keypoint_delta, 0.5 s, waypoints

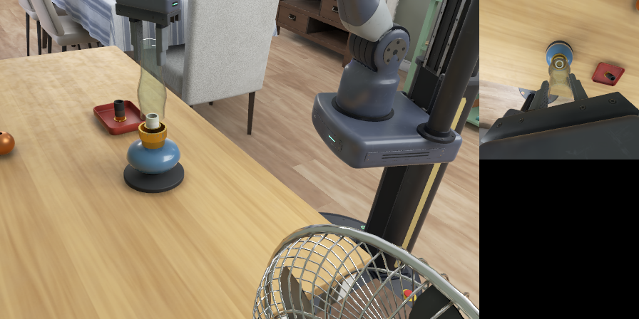R -149 301 805, 1 100 0, -91 1 41, 40. Base. Camera 1346, 4 55 84, 100 -8 0

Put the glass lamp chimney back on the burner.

R499511500496501502505501498
